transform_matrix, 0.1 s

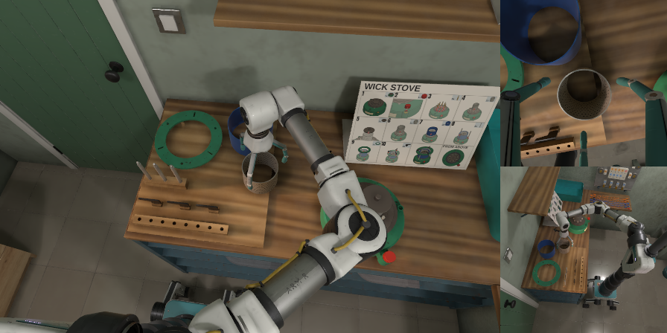R 566 -258 982, 0 0 -100, -67 -74 0, 151, tips 0 -82 200, 70 41 200, -71 41 200. Base. Camera 109 -331 1893, 44 10 -89, 14 -99 -4
matrix: 0.743 -0.670 0.002 0.566 -0.670 -0.743 0.003 -0.258 -0.001 -0.004 -1.000 0.982; gripper: 0.151; thumb: 0.000 -0.082 0.200; index: 0.070 0.041 0.200; middle: -0.071 0.041 0.200
base: 0.000 0.000 0.000

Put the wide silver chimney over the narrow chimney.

matrix: 0.742 -0.670 0.002 0.569 -0.670 -0.742 0.003 -0.259 -0.001 -0.003 -1.000 0.959; gripper: 0.146; thumb: 0.000 -0.078 0.200; index: 0.067 0.039 0.200; middle: -0.068 0.039 0.200
